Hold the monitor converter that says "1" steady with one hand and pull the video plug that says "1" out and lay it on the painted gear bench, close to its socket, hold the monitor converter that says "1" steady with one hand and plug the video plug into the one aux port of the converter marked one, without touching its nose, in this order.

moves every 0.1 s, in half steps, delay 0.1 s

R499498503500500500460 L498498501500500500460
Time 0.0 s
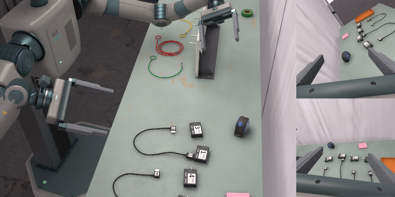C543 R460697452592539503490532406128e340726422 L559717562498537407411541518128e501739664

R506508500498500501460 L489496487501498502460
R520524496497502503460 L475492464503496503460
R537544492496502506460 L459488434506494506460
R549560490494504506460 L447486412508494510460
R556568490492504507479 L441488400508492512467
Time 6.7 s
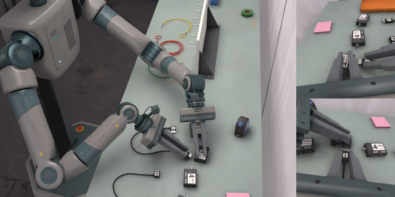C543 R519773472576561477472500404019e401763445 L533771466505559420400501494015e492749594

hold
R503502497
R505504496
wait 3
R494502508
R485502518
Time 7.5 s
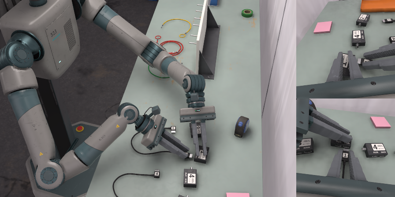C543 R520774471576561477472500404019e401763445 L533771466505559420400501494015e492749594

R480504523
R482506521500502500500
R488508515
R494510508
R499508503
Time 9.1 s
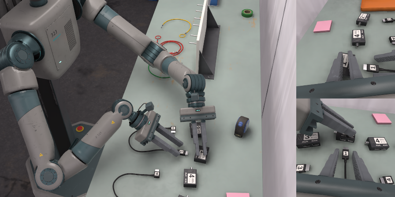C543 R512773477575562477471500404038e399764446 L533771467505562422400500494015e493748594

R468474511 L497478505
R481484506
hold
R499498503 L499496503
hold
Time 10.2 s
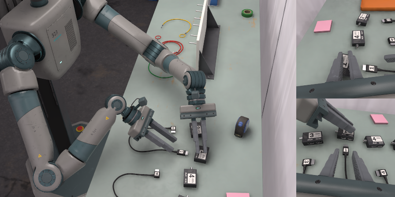C543 R508769478575562477471500404038e398763445 L533768467504564423400500494015e494746593

hold
R513506496499496498500 L502498512
R528516489499492498500e493500498 L505498521
R535522486500490500500 L508500529500502500500
R535524490500492500500 L505500528
R526522496500492500500 L503508520
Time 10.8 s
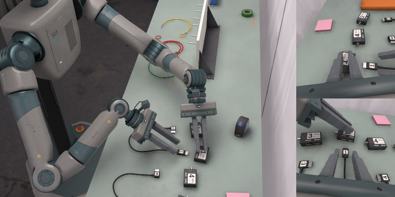C543 R513772476576562480475500403038e398763444 L534768470504564423400500495015e495747596

R518518498 L499514511
L499514504
hold
R501500502
hold
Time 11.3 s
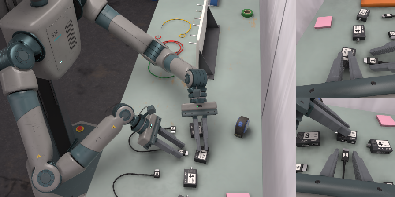C543 R516775476577561482478500403038e397763444 L534771472504564423400500495015e494748597

hold
R499498503500500500462
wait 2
L499498503
R501496502 L499500503
R508492506500502500500 L499514503
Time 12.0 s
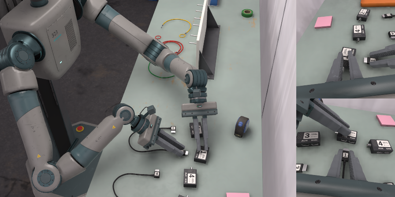C543 R516776476577562482478500403019e397763444 L534771472504564423400500495015e494748597

R518486511500506500500 L499530503e494508502
R525488513500510500500 L499544503
R529494511500510500500 L500556506
R525502506500508500500 L500560506
R522502501
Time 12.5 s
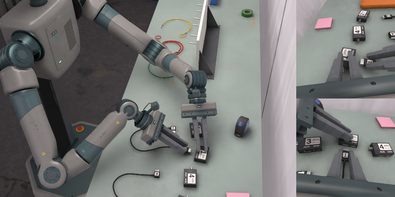C543 R520773478576561479473500404019e405764449 L534771471504561421400501495015e493750598

R514502497
R508502497500502500500
hold
hold
hold
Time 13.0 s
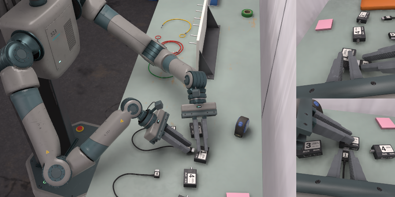C543 R522774478576561477471500404019e406764450 L534771471504559420400501495015e493750598

hold
hold
R503502497
hold
hold
R503500497
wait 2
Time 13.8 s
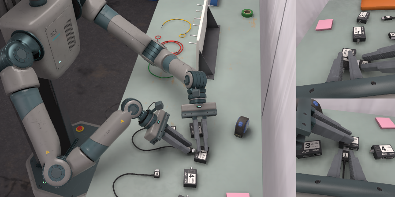C543 R523774477576561477471500404019e406764449 L534771471504559420400501495015e493750598

R504502499
R506502498501500502500
R509502497
R513502496
R515502495
R517502494 L496560508
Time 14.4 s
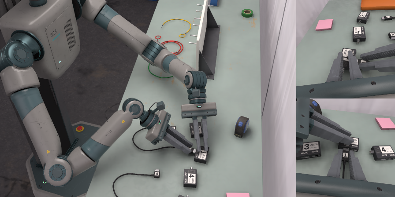C543 R524774477575562477471500404019e408764450 L534771471504559420400501495015e493750598

R517500494499500498500 L494560508
R521500493499500496500
R521500493
R523500492 L494560508
hold
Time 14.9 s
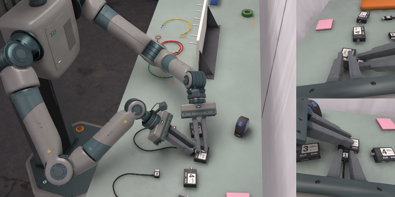C543 R526774476575562477471500404019e409763450 L534771471505559420400501495014e493751598

hold
hold
R511500494 L496560506
R505500496 L497560505
R501502497
R497500499e491510503 L498560507
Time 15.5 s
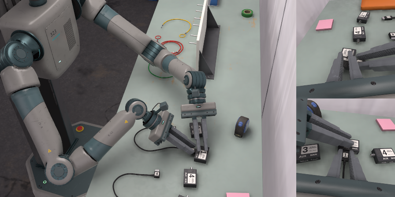C543 R526774476575562477471500404019e409763450 L534771471505559420400501495015e493751598

R498500501
R498500501
L498560507
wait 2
R498500501500500500515
hold
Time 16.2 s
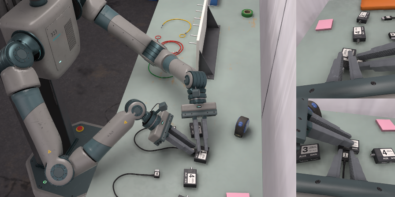C543 R526774476576561477471500404019e408764450 L534771471504559420400501495015e493751598

hold
R499502498
R497500499 L498548507
R490492501 L498526507
R481480506 L498506507
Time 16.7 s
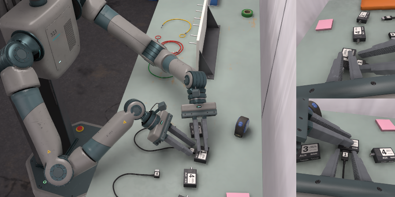C543 R525774476576561477471500404034e407764450 L534771471504560420400501495015e493750598

R472464510 L497488505
R466448511 L496462512
R462434513 L494428527e525468517
R464426512 L494406544
R470424512 L494404551
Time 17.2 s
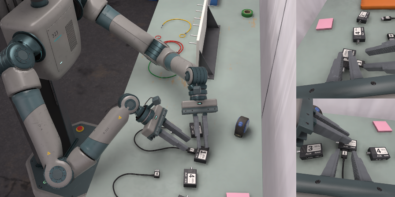C543 R519764478576561477471500404034e408761447 L534764474504564423400500495015e497745601

R476430510e528476495 L497410547
R482438508e528478497 L497422541
R487454506e523484501 L498442530
L496468518
hold
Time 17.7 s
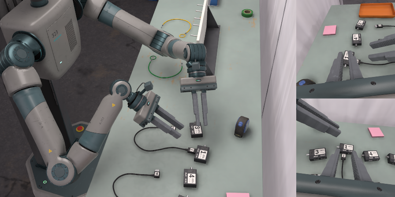C543 R514751479576561477471500404034e413756446 L534746483504564423400500495015e502740606

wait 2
R499498503 L499498503
hold
R497496505
R496496506
hold
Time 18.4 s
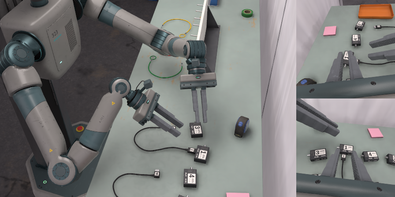C543 R514750480576561477471500404034e413756446 L534746484504564423400500495015e502740606

hold
hold
hold
hold
hold
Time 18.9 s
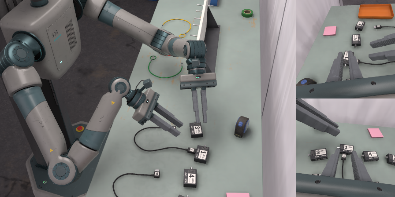C543 R514750480576561477471500404034e413756446 L534746484504564423400500495015e502740606

hold
hold
hold
hold
hold
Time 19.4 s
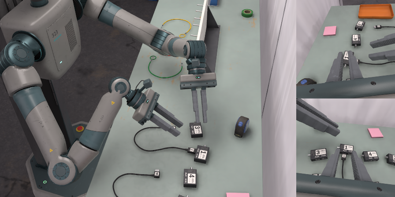C543 R514750480576561477471500404034e413756446 L534746484504564423400500495015e502740606

done
